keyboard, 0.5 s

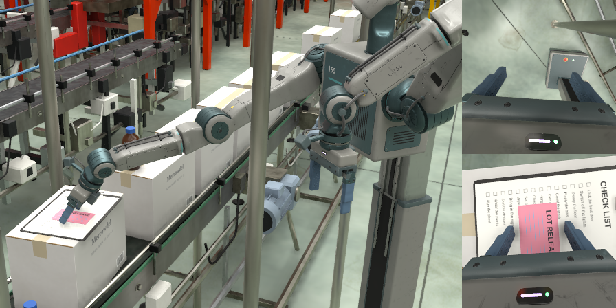R -464 900 1655, -51 85 12, 23 0 97, 86. L 233 597 1203, 0 100 0, -43 0 91, 110. Camera 1178, 1 39 92, 100 -3 0

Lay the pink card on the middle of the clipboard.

R> d3 x10
